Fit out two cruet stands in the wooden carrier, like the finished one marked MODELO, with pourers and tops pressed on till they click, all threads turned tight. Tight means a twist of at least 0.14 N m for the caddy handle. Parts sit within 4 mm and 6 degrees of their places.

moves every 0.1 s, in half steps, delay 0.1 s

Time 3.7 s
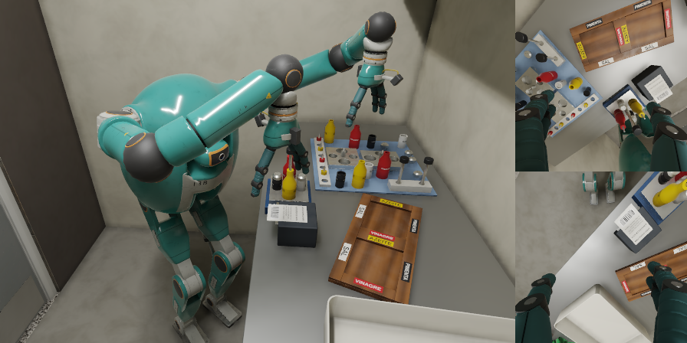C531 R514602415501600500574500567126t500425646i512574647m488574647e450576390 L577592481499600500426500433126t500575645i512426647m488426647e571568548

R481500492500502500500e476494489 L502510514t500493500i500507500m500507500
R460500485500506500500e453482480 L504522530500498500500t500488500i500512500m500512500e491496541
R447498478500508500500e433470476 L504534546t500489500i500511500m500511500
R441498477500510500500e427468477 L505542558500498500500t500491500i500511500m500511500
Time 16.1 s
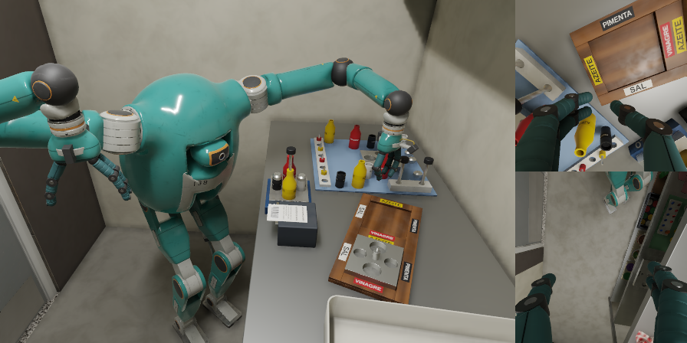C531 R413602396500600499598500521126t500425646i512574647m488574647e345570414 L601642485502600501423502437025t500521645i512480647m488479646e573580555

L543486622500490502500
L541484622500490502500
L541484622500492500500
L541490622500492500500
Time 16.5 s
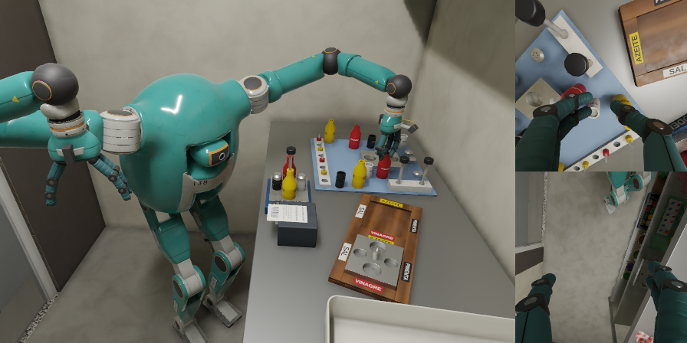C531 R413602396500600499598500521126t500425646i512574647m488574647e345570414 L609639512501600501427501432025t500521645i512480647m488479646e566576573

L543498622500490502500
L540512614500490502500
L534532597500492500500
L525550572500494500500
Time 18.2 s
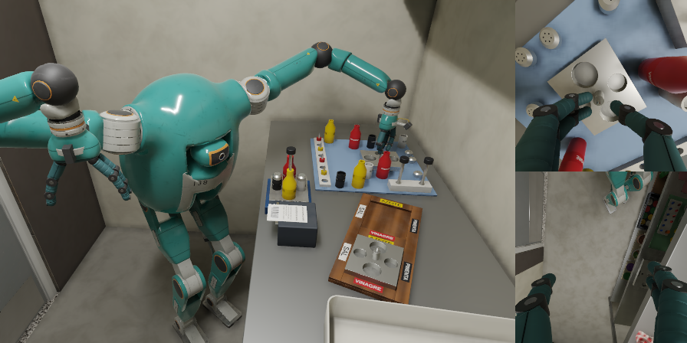C531 R413602396500600499598500521126t500425646i512574647m488574647e345570414 L622656549500600500434500425025t500521645i512480647m488479646e559574582

L500522500
L500516500t500496500i500504500m500504500
L500510500i500505500m500505500
L500506500t500495500i500505500
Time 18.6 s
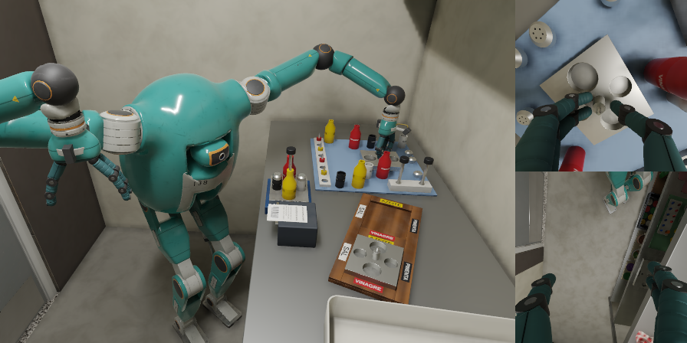C531 R413602396500600499598500521126t500425646i512574647m488574647e345570414 L622661549500600500434500425024t500521645i512480647m488480646e560575581

Lt500495500i500505500m500505500
Lt500496500i500505500m500505500
Lt500496500i500505500m500505500
Lt500495500i500505500m500500499
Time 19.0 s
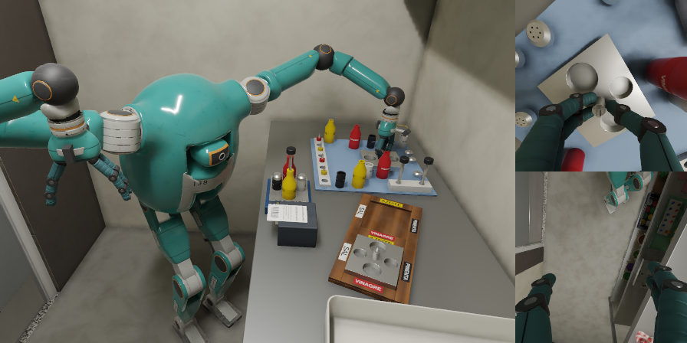C531 R413602396500600499598500521126t500425646i512574647m488574647e345570414 L622662549500600500434500425012t500515645i512486647m488485647e560575581

Lt500497499i500503499m500503499
Lt500492496i500507497m500508497
L500498500t500490495i500509496m500510497
L500480500i500508496
L500458498t500489496i500509497m500509497
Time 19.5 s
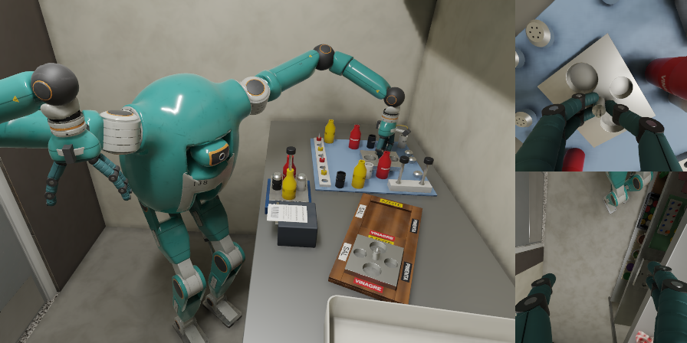C531 R414602396500600499598500521126t500425646i512574647m488574647e345570414 L622662549500600500434500425008t500513645i512489646m488487646e560575581

L498434498500498500500t500488495i500509497m500511496
L496416497t500487494i500509496
L495398491500496500500t500486493i500511495m500513495
L492388483500492500500t500485493
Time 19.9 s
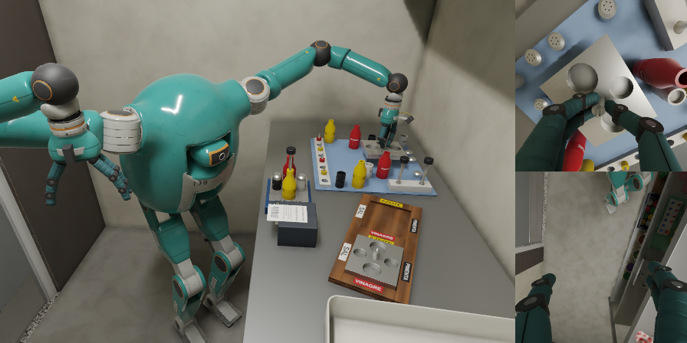C531 R413601396500600499598500521126t500425646i512574647m488574647e345570414 L622647549500600500435500424007t500512645i512490646m488487647e558572583

L484388470500486500500
L477398457500482500500
L468424439500476500500
L462452422500468500500
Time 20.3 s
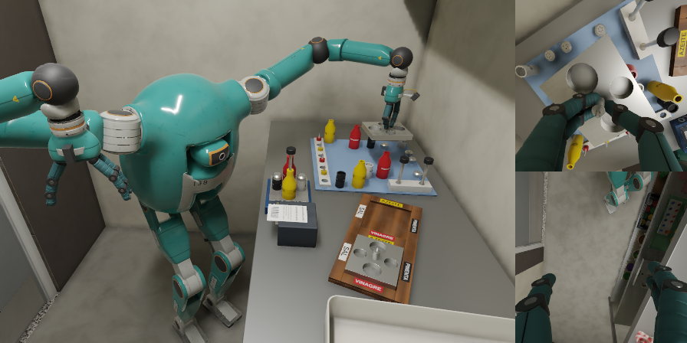C531 R413601396500600499598500521126t500425646i512574647m488574647e345570414 L618624541500600500444500417006t500512645i512490646m488487647e556570584

L456484405500462500500
L453508393498458500500
L454522387498454500500
L460524384498454500500
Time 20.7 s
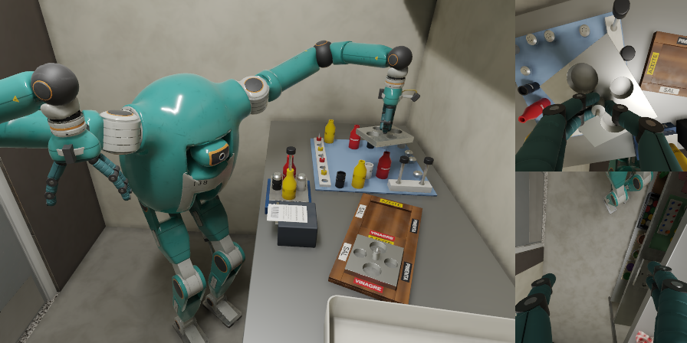C531 R413602396500600499598500521126t500425646i512574647m488574647e345570414 L609622520501600500469500405006t500512645i512490646m488487647e561572579

L465526379498454502500e543522426
L473526376498454502500e542524416
L481524375498454500500e541530404
L485528377500454500500e534532397
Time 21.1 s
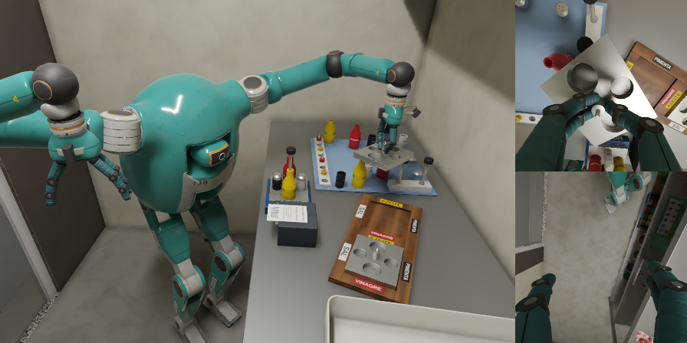C531 R413601396500600499598500521126t500425646i512574647m488574647e345570414 L602628494500600500503500400006t500512645i512490646m488487647e570577564

L491532378500456500500e525526392
L494542384498458500500
L496556402498464500500
L496566422500472500500i500510496m500514494
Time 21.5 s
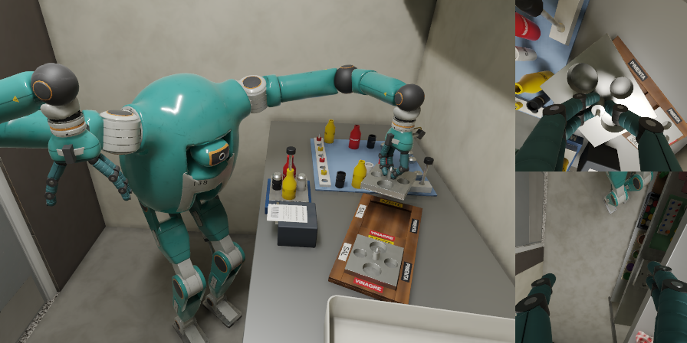C531 R413602396500600499598500521126t500425646i512574647m488574647e345570414 L601636468500600500534500406006t500512645i512490646m488487647e576584541

L498570450500482498500
L499564472498490498500
L499550490498494500500
L500534498
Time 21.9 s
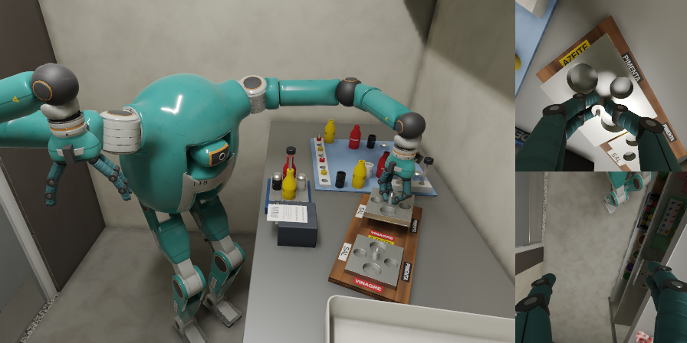C531 R413602396500600499598500521126t500425646i512574647m488574647e345570414 L600651458500600500545500411006t500512645i512490646m488487647e577591530

L500518500
hold
L500498500
hold
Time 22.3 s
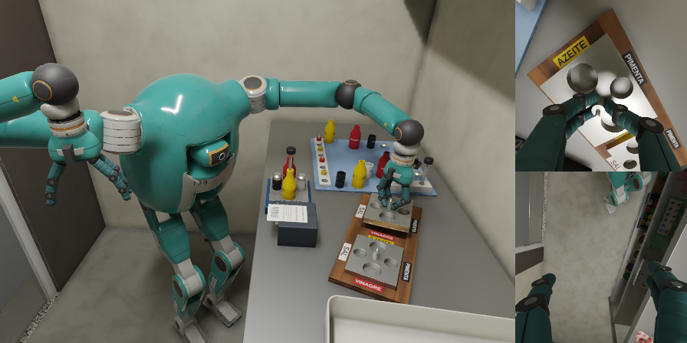C531 R413602396500600499598500521126t500425646i512574647m488574647e345570414 L600654458500600500546500411006t500512645i512490646m488487647e577593529

hold
L502506500504502501500
L502514500509506505500
L502516500509504505500
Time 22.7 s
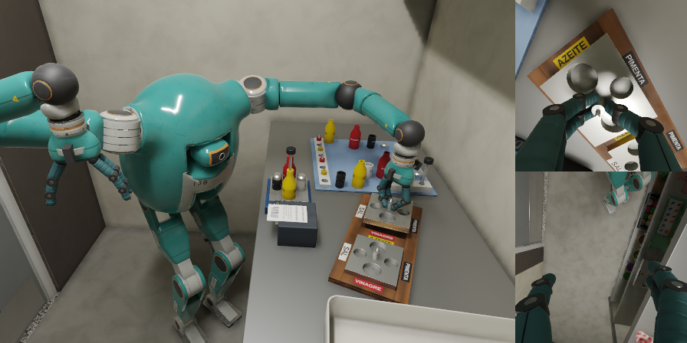C531 R413601396500600499598500521126t500425646i512574647m488574647e345570414 L601655458499600502545502411006t500512645i512490646m488487647e577594529

L500516500
L500512500
L500510500500502500500
L500508500
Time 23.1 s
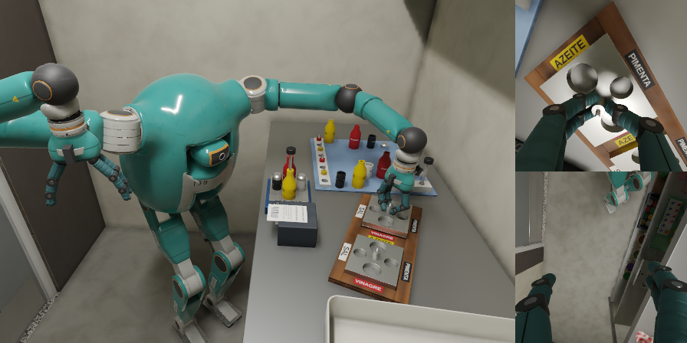C531 R413602396500600499598500521126t500425646i512574647m488574647e345570414 L601659458497600505543505410006t500512645i512490646m488487647e576595526

L500508500
L500508500
L500508500
hold
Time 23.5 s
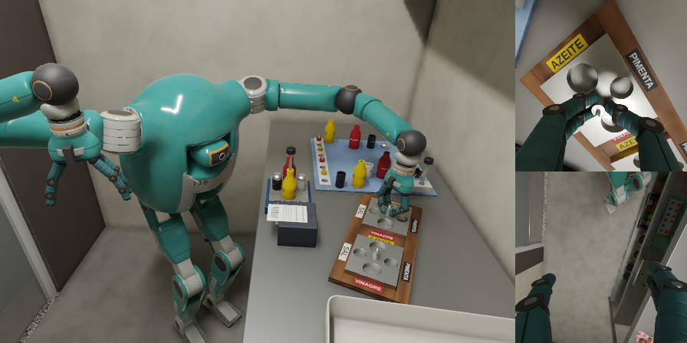C531 R413602396500600499598500521126t500425646i512574647m488574647e345570414 L601661458497600505543506410006t500512645i512490646m488487647e576596526

hold
Lt500489495i500507497m500511496
L500498500t500496499i500503499m500504499
Lt500501500i500499500m500499500
L500498500t500502500i500498500m500498500
Lt500503500i500497500m500497500
Lt500504500i500496500m500496500
Lt500505500i500493500m500495500
Lm500497500
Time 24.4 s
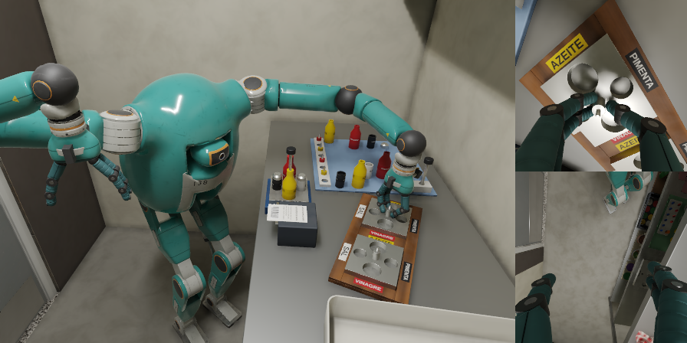C531 R413602396500600499598500521126t500425646i512574647m488574647e345570414 L601661458497600505543505410014t500516645i512486646m488484647e576597526

Li500496500
L500490500i500499500
L500470500
L501454508t500508500i500492500m500492499
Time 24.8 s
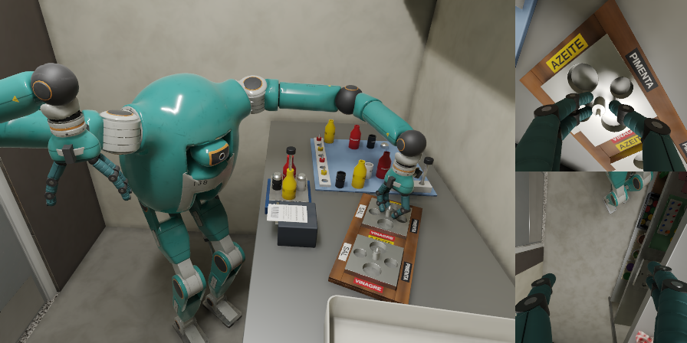C531 R413602396500600499598500521126t500425646i512574647m488574647e345570414 L601660458497600505543505410022t500520645i512481647m488481647e576596526

L503448524t500509500
L506450552i500493500m500493500
L510458583500502500500
L515470609
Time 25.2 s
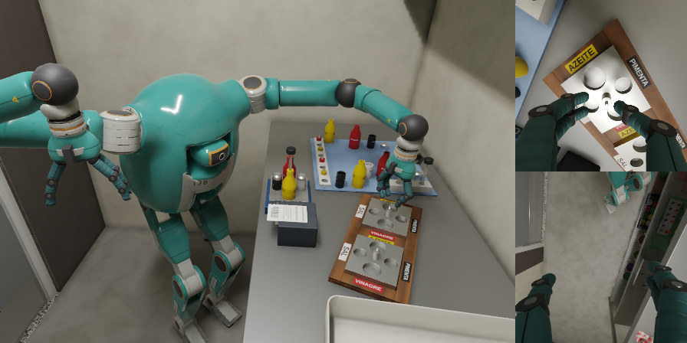C531 R413602396500600499598500521126t500425646i512574647m488574647e345570414 L601650464497600504543505410036t500528645i512474647m488474646e577591531

L519476621500504500500
L519482623498504500500
L519486625498504500500
L521486624500504500500
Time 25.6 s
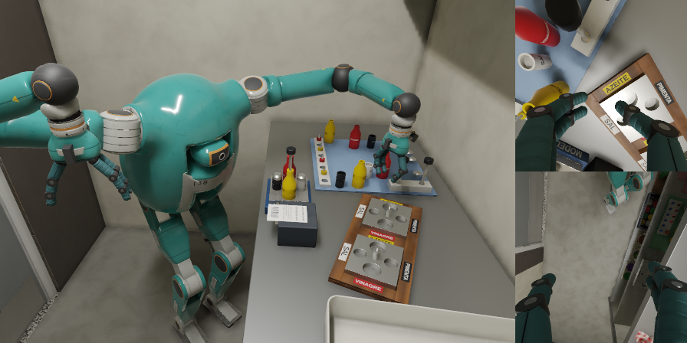C531 R413602396500600499598500521126t500425646i512574647m488574647e345570414 L605644488498600503541504409039t500529645i512473647m488473647e574585554

L525486624
L529486621500502500500
L531486621500504498500
L537486620498504498500
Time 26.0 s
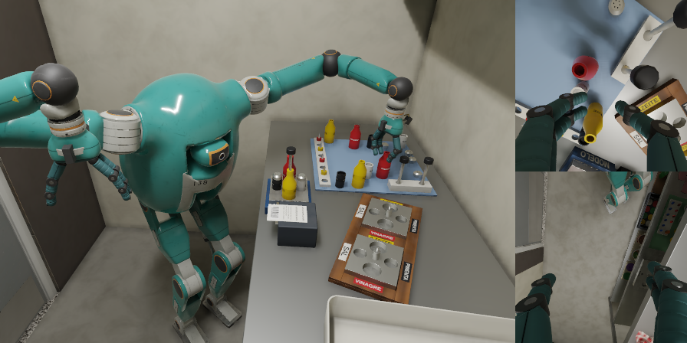C531 R413602396500600499598500521126t500425646i512574647m488574647e345570414 L610641515498600503539503408039t500529645i512473647m488473647e566577573

L541486620
L545486617500504500500
L549486617500504500500
L550488615500504500500
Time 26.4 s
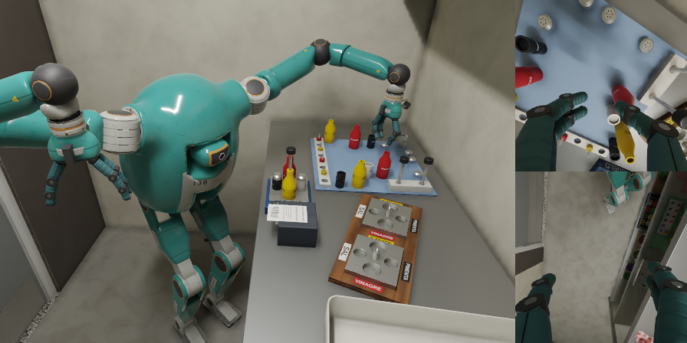C531 R413602396500600499598500521126t500425646i512574647m488574647e345570414 L618638541499600501536502407039t500529645i512473647m488473647e557571583

L552494612500504498500
L549506607500504498500
L546524599
L540546584500502500500
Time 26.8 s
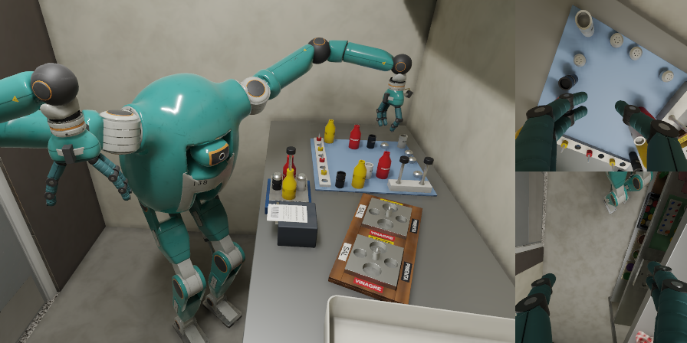C531 R413602396500600499598500521126t500425646i512574647m488574647e345570414 L629637566500600501534501406039t500529645i512473647m488473647e557570583

L532566563
L521576540500502498500
L511574521
L505560509
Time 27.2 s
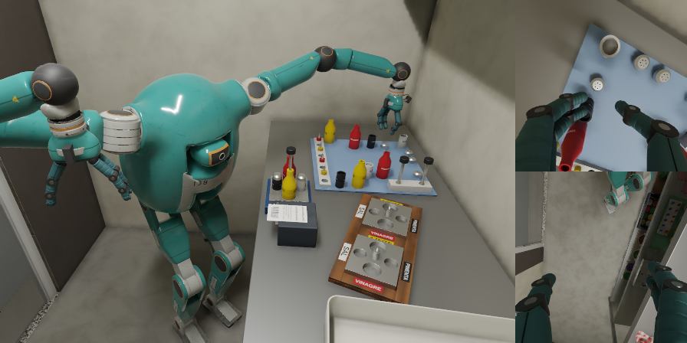C531 R413602396500600499598500521126t500425646i512574647m488574647e345570414 L635650580500600500533500406039t500529645i512473647m488473647e562577580

L502544504
L500528500
L500512500500500500500
L500502500
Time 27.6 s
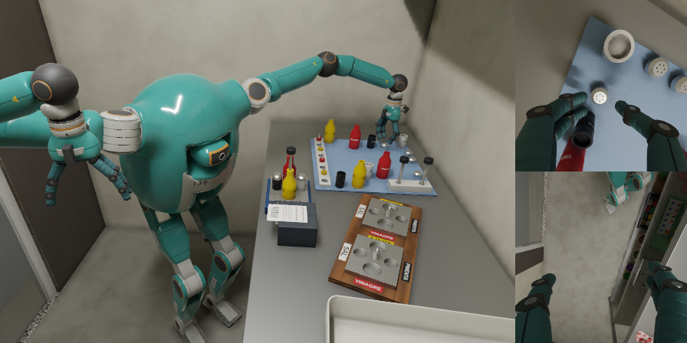C531 R413602396500600499598500521126t500425646i512574647m488574647e345570414 L636660581500600500533500405039t500529645i512473647m488473647e564581579

L500500500
hold
hold
L502510502
L504520501
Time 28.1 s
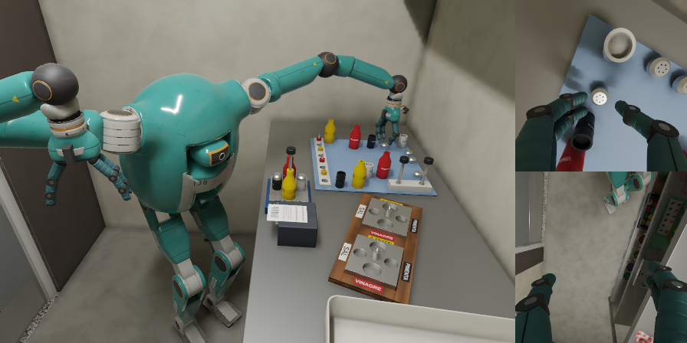C531 R413602396500600499598500521126t500425646i512574647m488574647e345570414 L636660581500600500532500405039t500529645i512473647m488473647e564581579

L504526500
L502524500
L500520500
L500514500t500496500i500504500m500505500
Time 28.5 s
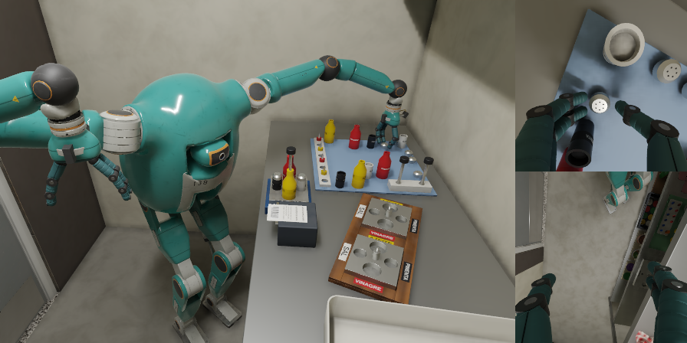C531 R413602396500600499598500521126t500425646i512574647m488574647e345570414 L637665582500600500532500405039t500529645i512473647m488473647e565584577

L500508500t500495500i500505500
L500504500i500505500m500506500
Lt500495500i500505500m500506500
Lt500495500i500505500m500506500
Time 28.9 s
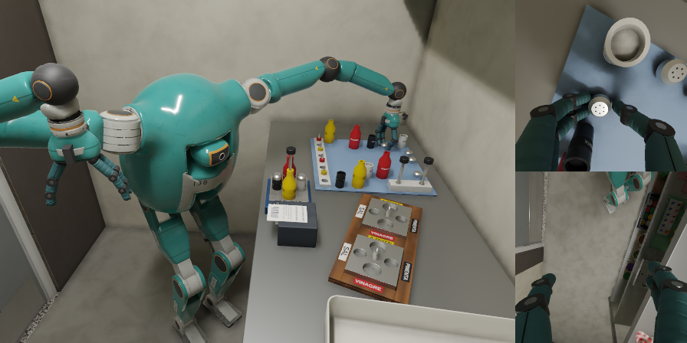C531 R413602396500600499598500521126t500425646i512574647m488574647e345570414 L637667582500600500532500405029t500524645i512478647m488478647e565585577

L500500500t500495500i500505500m500506500
Lt500499500i500501500m500502500
Lt500494498i500504499m500505498
Lt500489496i500507497m500509496
L500498500t500486495i500510497m500511496
L500482500i500509497
L498460500t500486495i500509497m500511496
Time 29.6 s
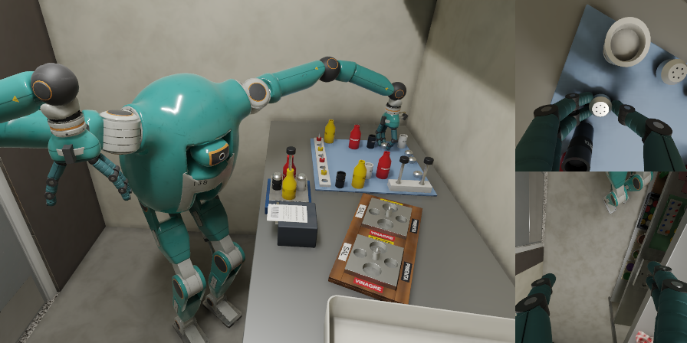C531 R413602396500600499598500521126t500425646i512574647m488574647e345570414 L637667582500600500532500405024t500521645i512481646m488481647e565585577

L494440501
L486428502
L470430502
L454442504
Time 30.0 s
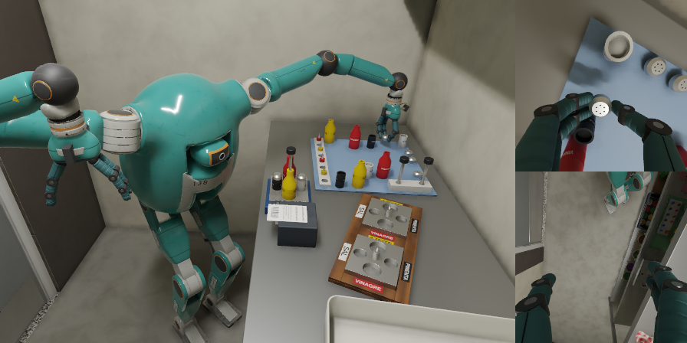C531 R413602396500600499598500521126t500425646i512574647m488574647e345570414 L635655582500600500532500405023t500521645i512481646m488481647e562579580

L442466503
L440490503
L456508501
L476516501
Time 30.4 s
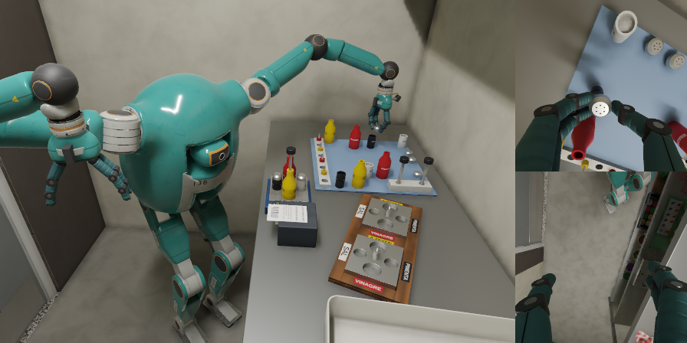C531 R413602396500600499598500521126t500425646i512574647m488574647e345570414 L624647582500600500532500405023t500521645i512481646m488481647e552566586

L492514501
L498506502
L500502500
hold
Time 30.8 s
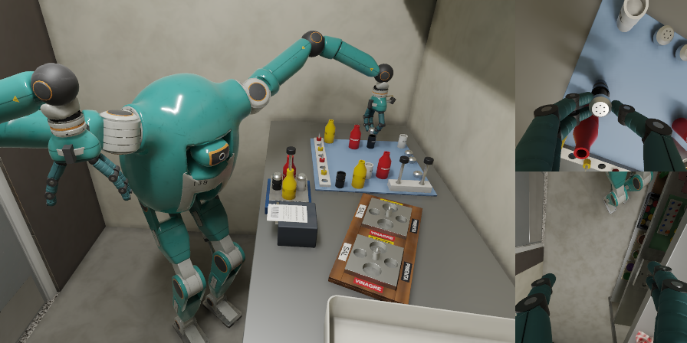C531 R413602396500600499598500521126t500425646i512574647m488574647e345570414 L621650582500600500533500405023t500521645i512481646m488481647e551565587

hold
L504506501
L509510505500500502500
L508514503
L504514501
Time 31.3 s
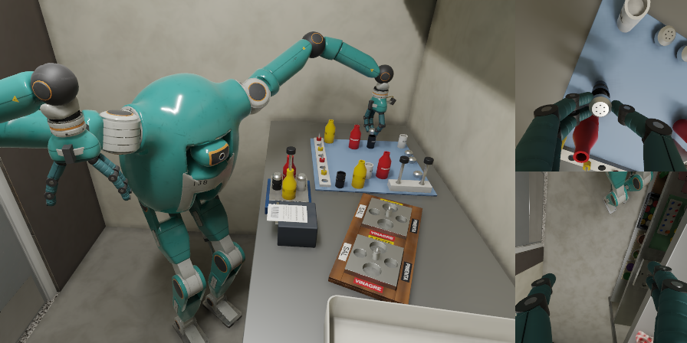C531 R413602396500600499598500521126t500425646i512574647m488574647e345570414 L621651583499600500533500405023t500521645i512481646m488481647e552566587

L500510502
L500506500
L500508500
L500508500
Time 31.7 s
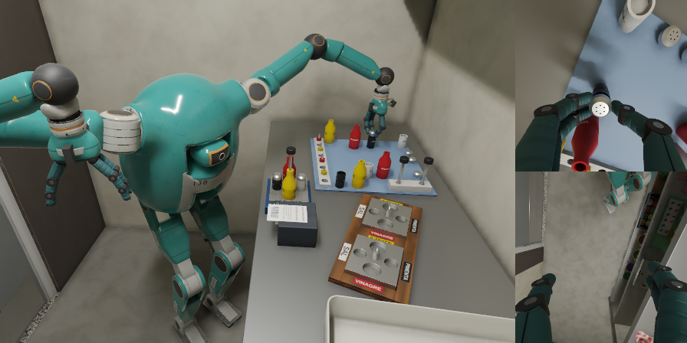C531 R413602396500600499598500521126t500425646i512574647m488574647e345570414 L622653583499600500533500405023t500521645i512481646m488481647e553567586

L500506500
L500504500
hold
hold
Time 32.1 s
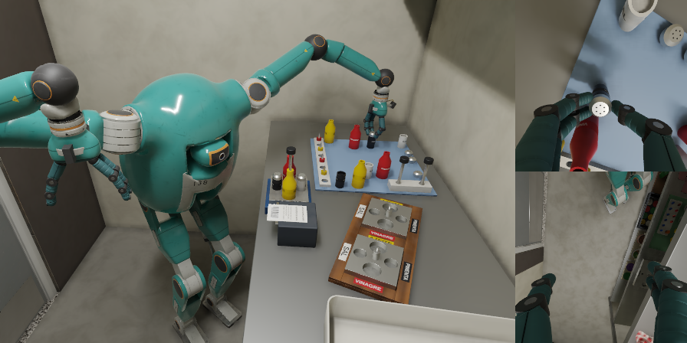C531 R413602396500600499598500521126t500425646i512574647m488574647e345570414 L622655583499600500533500405023t500521645i512481646m488481647e553567586

L500506500t500482493i500513496m500514495
L500512500t500469484i500523490m500525489
L500516500t500458472i500534482m500536481
L500520500t500458472
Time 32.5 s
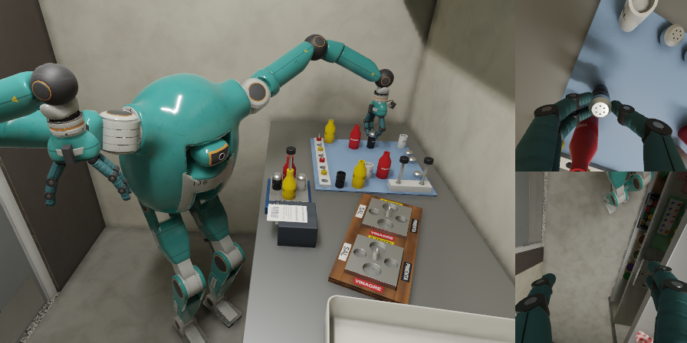C531 R413602396500600499598500521126t500425646i512574647m488574647e345570414 L622655583500600500533500406021t500520645i512482646m488481646e553568586

L500524502
L498528502
L498532502
L500536500
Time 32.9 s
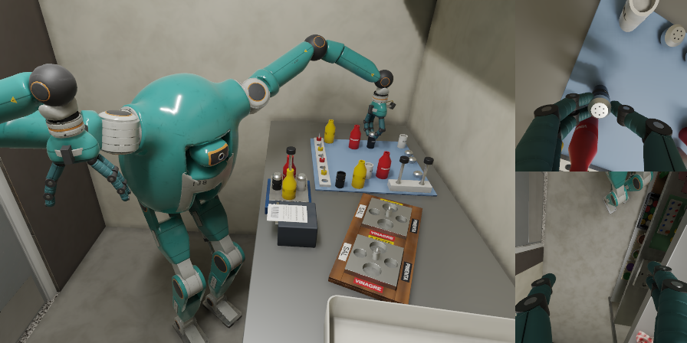C531 R413602396500600499598500521126t500425646i512574647m488574647e345570414 L622656583500600500533500406020t500519644i512482645m488481646e554568586

R504498501500500500500
hold
R506496503
hold
L498532500498502502500
L498514500
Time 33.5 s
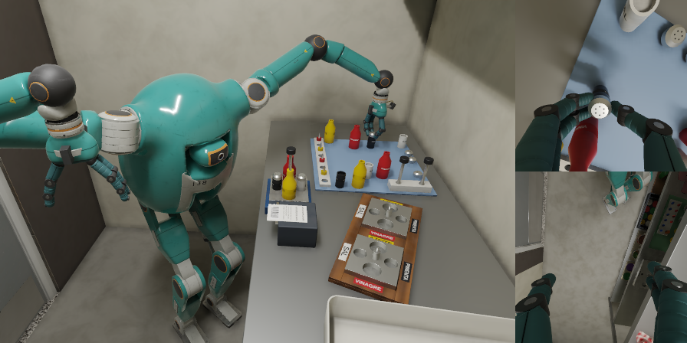C531 R413602396500600499598500521126t500425646i512574647m488574647e345570414 L622656583500600500533500406020t500519644i512482645m488481646e554568586

L498494500
L500476500
L500458496
L490444481e481482512
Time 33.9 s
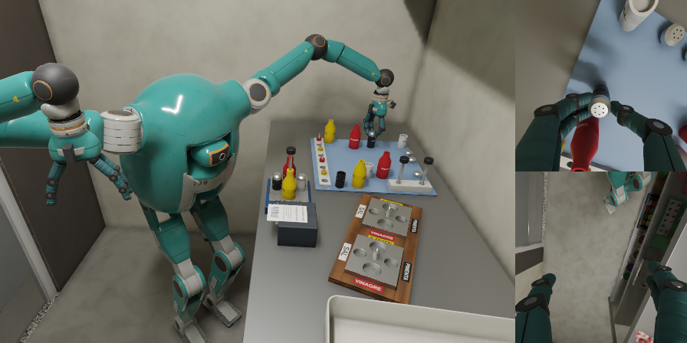C531 R414601396500600499598500521126t500425646i512574647m488574647e345570414 L622654583499600500532500405021t500519644i512482646m488481646e553567586

L481440464500502500500
L472448437500504500500
L461458414500506500500
L453468399500506500500
